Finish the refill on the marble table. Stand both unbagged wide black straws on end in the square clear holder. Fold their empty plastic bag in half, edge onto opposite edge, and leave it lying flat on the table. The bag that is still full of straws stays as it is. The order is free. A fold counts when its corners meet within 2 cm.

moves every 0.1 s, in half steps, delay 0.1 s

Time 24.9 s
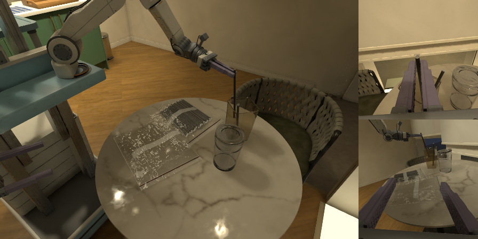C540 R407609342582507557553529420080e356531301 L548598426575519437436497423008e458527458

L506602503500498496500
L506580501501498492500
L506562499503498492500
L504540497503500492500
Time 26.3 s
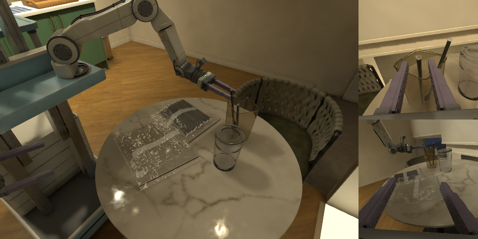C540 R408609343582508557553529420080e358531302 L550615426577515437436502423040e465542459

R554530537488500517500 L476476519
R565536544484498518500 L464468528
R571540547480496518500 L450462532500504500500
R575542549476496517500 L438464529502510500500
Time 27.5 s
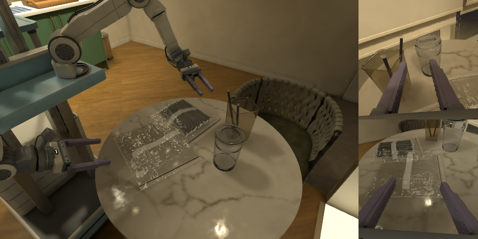C540 R438627364573545551552513415080e393525333 L520614424539528412408509462040e460534468

R538552571478498513500 L415586470538588499500
R533554575478498513500 L417590474540590499500
R529554574478498513500 L420594480545594497500
R527554574480498514500 L421594484549594498500
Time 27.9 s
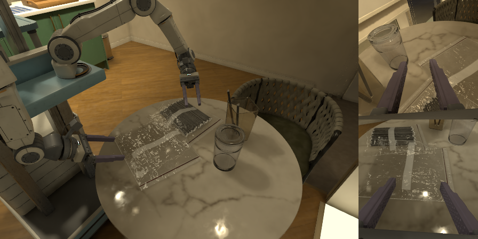C540 R445635375568556546552507415080e402526348 L507627419497546411401512509040e465542463

R524550569482498512500 L429588489547590498500
R523544563485498510500 L438578493545580497500
R518534549487500507500 L454560498536564498500
R512524536491500505500 L468542498526548499500
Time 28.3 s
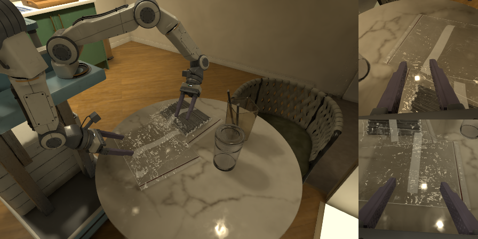C540 R449643386564565541553502415080e406529361 L496640417461565435417506555040e469548452

R508514521 L480524500516528500500
hold
R502502504498500500500
hold
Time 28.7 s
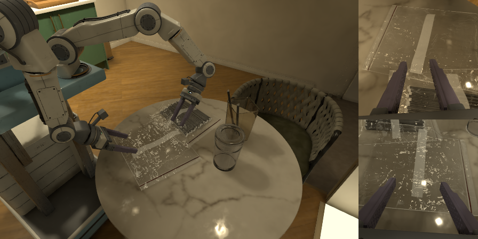C540 R450646389563567539553501415080e407529364 L493645417452570448427500568040e470550448

hold
L500500500
R500500500
R506502503
R515508508500502500500
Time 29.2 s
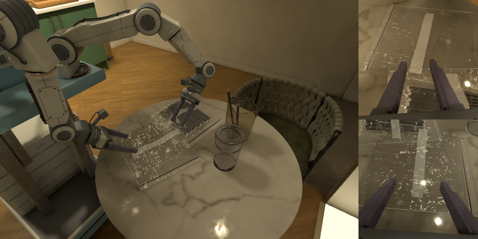C540 R450646389563567539553500415080e407529364 L493645417452571448427500568040e470550448

R528514517
R541520525500504500500
R549526530500506500500
R554530533500506500500
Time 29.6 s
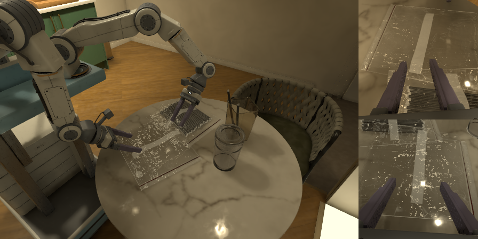C540 R455648392564567538551500414080e409532368 L493645417452571448427500568040e470550448

R552530533500506500500
R547532528
R534534520500504500500
R521538513
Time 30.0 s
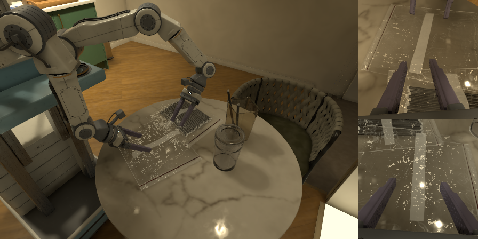C540 R463653397565567536549500413080e412538373 L493645417452571448427500568040e470550448

R511538507
R506536503
R502534500
R500530500
